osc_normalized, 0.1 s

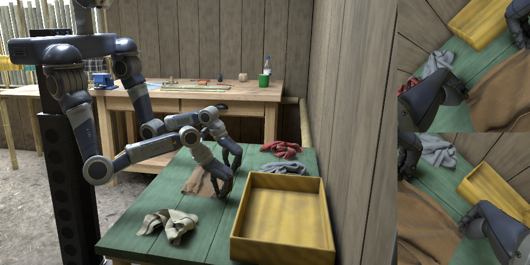R 557 -101 16, -8 4 -100, 99 14 -7, 0, tips 13 40 125, 21 50 126, 4 50 126, -13 47 121, -28 49 109. L 558 94 16, -7 -4 -100, -99 14 7, 0, tips 12 -42 125, 18 -52 126, 4 -47 126, -13 -47 122, -28 -49 109. Base. Camera 776 -1149 580, -26 92 -30, 97 26 -2

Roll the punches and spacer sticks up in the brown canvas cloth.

[-0.003, 0.000, 0.010, 0.000, 0.000, 0.000, 1.00, 0.000, 0.000, 0.000, 0.000, 0.000, 0.000, 0.000, 0.000, 0.000, 0.000, 0.000, 0.000, 0.000, 0.000, 0.000, -0.003, 0.001, 0.010, 0.000, 0.000, 0.000, 0.99, 0.000, 0.000, 0.000, 0.000, 0.000, 0.000, 0.000, 0.000, 0.000, 0.000, 0.000, 0.000, 0.000, 0.000, 0.000, 0.000, 0.000, 0.000]
